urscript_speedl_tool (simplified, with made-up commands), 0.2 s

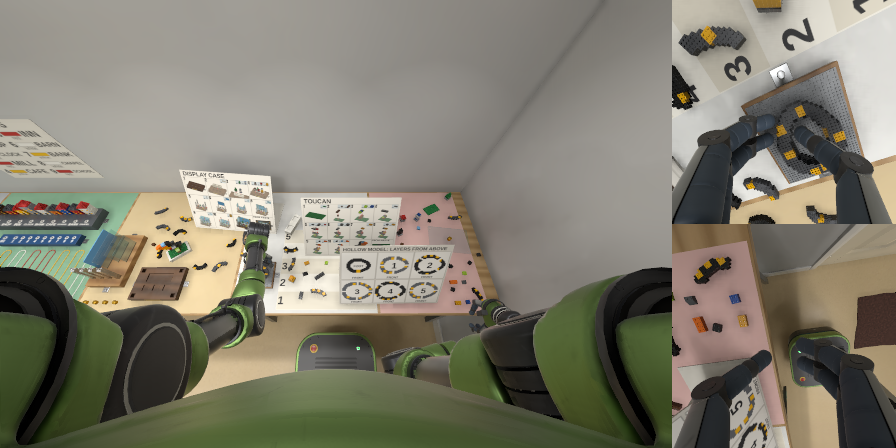R 501 874 122, 0 100 0, -5 0 -100, 26, tips 0 -22 145, 12 21 147, -12 21 147. L -325 962 348, 1 100 2, -51 2 -86, 21, tips 0 20 146, 12 -18 147, -12 -18 146. Base. Head 0 59. Camera 1006, 0 86 51, 100 0 0

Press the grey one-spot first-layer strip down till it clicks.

right: speedl(in_tool([0.000, 0.000, 0.000, 0.00, 0.00, 0.00]), a=5)
right: rq_move(203)
right: set_thumb([0.000, 0.000, 0.000])
right: set_index([0.000, 0.000, 0.000])
right: set_middle([0.000, 0.000, 0.000])
left: speedl(in_tool([0.003, 0.015, -0.014, 0.00, 0.00, 0.00]), a=5)
left: rq_move(213)
left: set_thumb([0.000, 0.000, 0.000])
left: set_index([0.000, 0.000, 0.000])
left: set_middle([0.000, 0.000, 0.000])
set_base([0.000, 0.000, 0.00])
set_head([0.00, 0.00])
